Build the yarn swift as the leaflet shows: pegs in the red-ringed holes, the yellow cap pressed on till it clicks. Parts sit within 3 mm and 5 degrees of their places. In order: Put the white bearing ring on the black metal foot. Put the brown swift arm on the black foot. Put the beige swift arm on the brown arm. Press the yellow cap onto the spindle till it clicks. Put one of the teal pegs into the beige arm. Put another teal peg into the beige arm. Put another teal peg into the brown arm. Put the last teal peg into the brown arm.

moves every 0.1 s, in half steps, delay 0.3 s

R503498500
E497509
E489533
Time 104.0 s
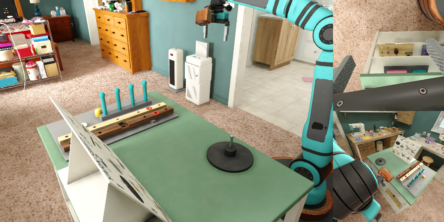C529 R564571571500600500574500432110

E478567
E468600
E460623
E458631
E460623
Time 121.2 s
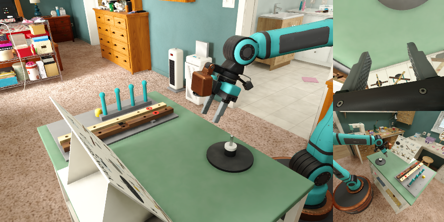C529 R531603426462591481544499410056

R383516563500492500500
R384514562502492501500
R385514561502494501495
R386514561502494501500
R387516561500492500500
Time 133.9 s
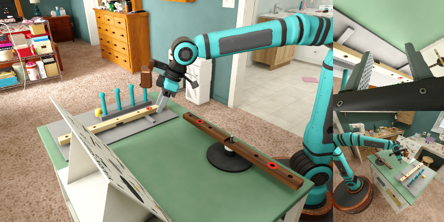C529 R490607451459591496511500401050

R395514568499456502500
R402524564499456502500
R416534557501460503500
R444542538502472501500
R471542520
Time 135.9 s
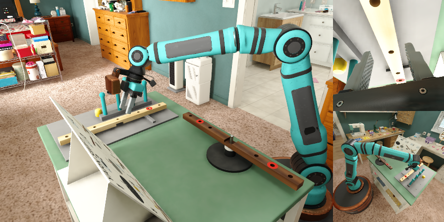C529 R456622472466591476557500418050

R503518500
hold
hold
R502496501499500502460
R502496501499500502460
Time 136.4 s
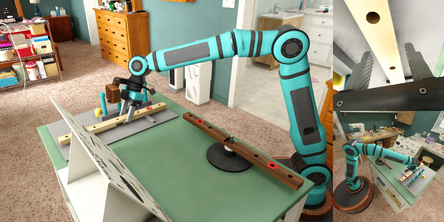C529 R455631472466591476557500418050

R503496500500500500460
R503496500500500500468
hold
hold
R503474500
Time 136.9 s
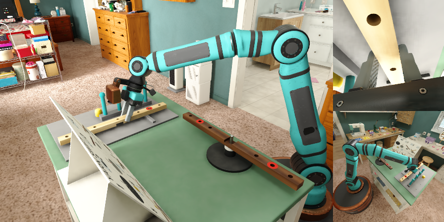C529 R455631472466591476557500418031

R507448500
R528416502
R553402505
R586412509
R612432511
R630460510
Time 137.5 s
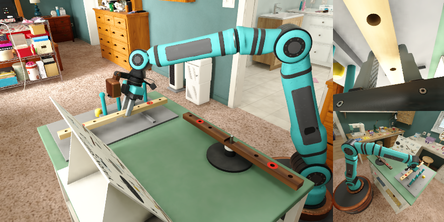C529 R459620472466591476557500418031

R636474505
R636484491500498500500
R634486477
R631484460
R627484446
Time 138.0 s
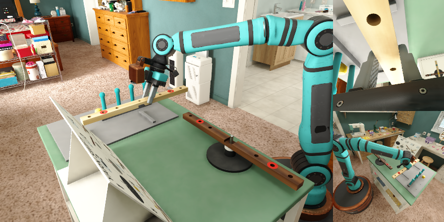C529 R486610473465591476558500418031

R621482434
R615482425
R610482419
R608482415
R607482412
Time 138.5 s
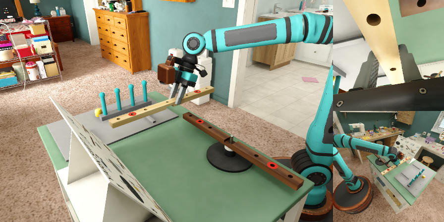C529 R513608461466591476558501419031

R606480411
R605480411
R605482411
R605486411
R604492412
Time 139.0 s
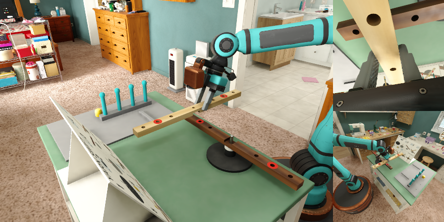C529 R534605444466591476558501418031

R596510416
R585528428
R558544450
R530546475
R510532493
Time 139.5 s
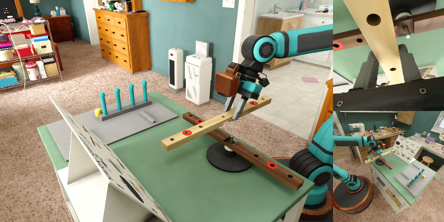C529 R556604424465591477558501418031

R503516500
hold
hold
hold
hold
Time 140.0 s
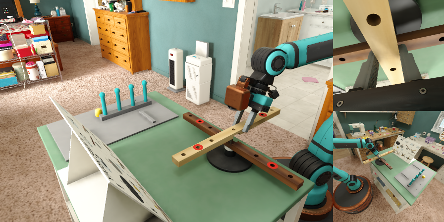C529 R562612419466591476558500419031

hold
R500498503
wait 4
R499502502
R499506502499500502500
R499510502
R500510500
R502510501
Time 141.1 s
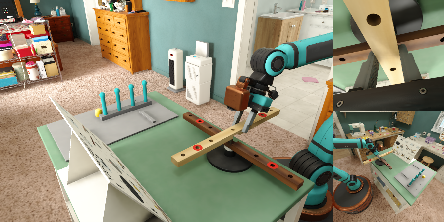C529 R561613420466591476558500419031

R502510501
R502510501
R502510501
R502512501
R502512501
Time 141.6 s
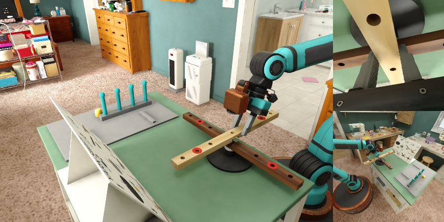C529 R561616420466591476558500419031

R502512501
R502510501
R502510501
R502510501
R500510503
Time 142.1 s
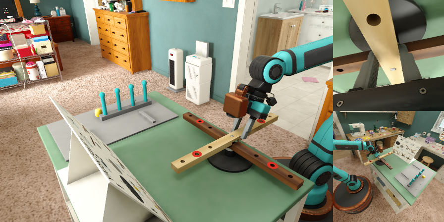C529 R561619420466591476558500419031

R500510503
R502512501
R502512501
R502508501
hold
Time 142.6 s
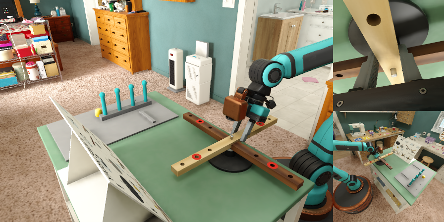C529 R561622420465591475558500419031

hold
R502498501
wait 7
R502498501500500500525
hold
hold
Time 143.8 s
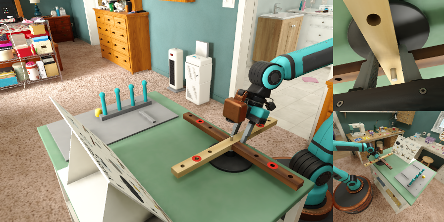C529 R561623420465591475558500419031

hold
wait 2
R499478502
R495454504501502498500
R481422513501508496500
R461404524501514491500
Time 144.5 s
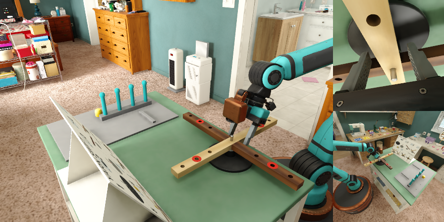C529 R561623420466591475558500419056

R433406537502518490500
R411420544503520488500
R395440553503520488500
R387456560503520488500
R383472562502520488500
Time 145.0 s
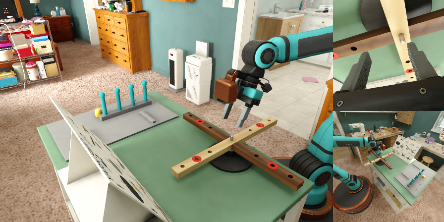C529 R551604425469593480550498413056

R381482564504520488500
R379488563503520488500
R380492563502520490500
R380494561502520490500
R382494561503520491500
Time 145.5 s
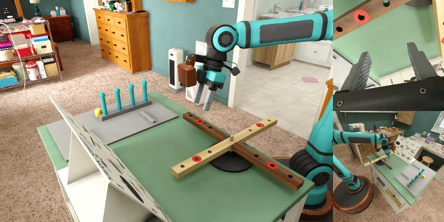C529 R528598437475596485537495407056

R380494561504520489500
R382494561503520488500
R382494562503520488500
R383494560504520491500
R384494561504520490500
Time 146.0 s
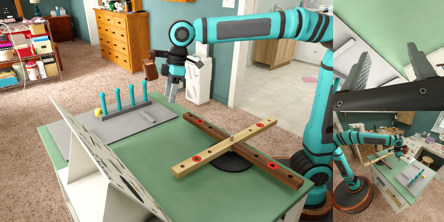C529 R498597452483598490520494402056

R382494560503520490500
R383494560503518488500
R381494559503518488500
R383494559503520488500
R383494560502520490497
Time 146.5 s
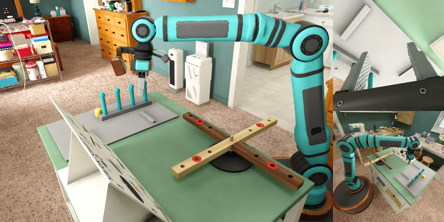C529 R474596464489599494506495400056

R389496558502518490500
R394496553502518490500
R405502547503516490500
R414508543503514492500
R422514539503512492500
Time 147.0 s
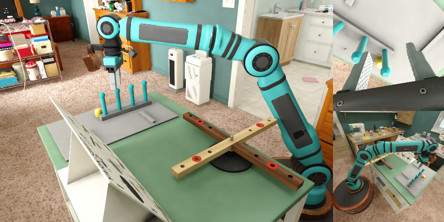C529 R445595478498600496489496401053

R428528533501512492500
R434546530501514492500
R442564527502514491500
R461580521503510493500
R480596511501506496500
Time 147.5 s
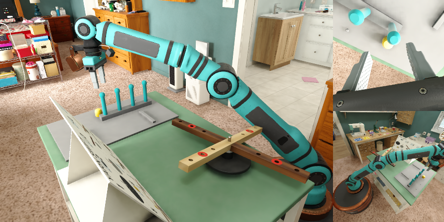C529 R429598487504600497480498402053

R499588502
R506568500
R504542501
R502520499
hold
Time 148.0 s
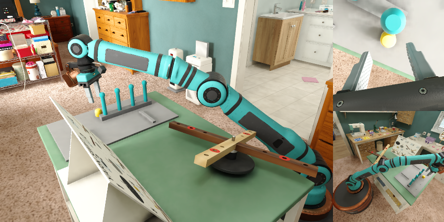C529 R421618490508600498474500403053

hold
hold
hold
hold
R504496501
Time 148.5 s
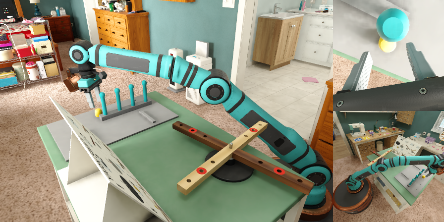C529 R421621490508600498474500403053

hold
hold
R504496499
hold
hold
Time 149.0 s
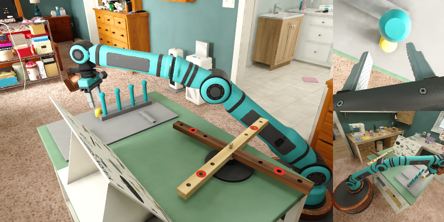C529 R421621490507600498474500403053

R504512501
R504530501
R504548501
R506552500
R506546500
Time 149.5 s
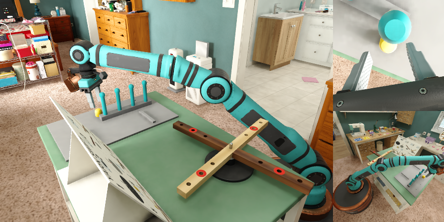C529 R422623490507600498474500403053

R506534498
R504520499
R502508499
hold
R502496501500500500460
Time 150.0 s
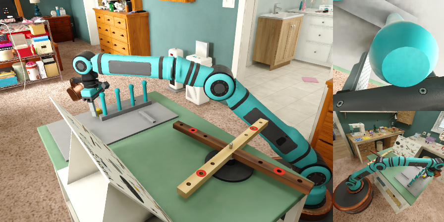C529 R422633490508600498474500403053

R502496501500500500460
R502496499500500500460
R504498499500500500469
hold
hold
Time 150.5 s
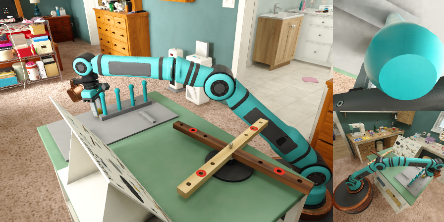C529 R422634490508600498474500403031

hold
R503478503
R502456506
R503426510502500506500
R502406514504500514500
R500388516507500525500
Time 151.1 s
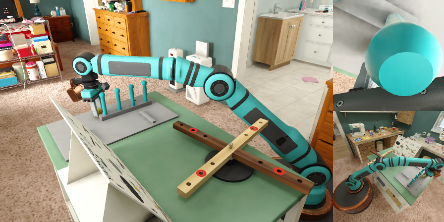C529 R422632490508600498474500403031

R496382518510500537500
R498380517511500542500
R508382514512498544500
R531392508511494541500
R558408499509488535500
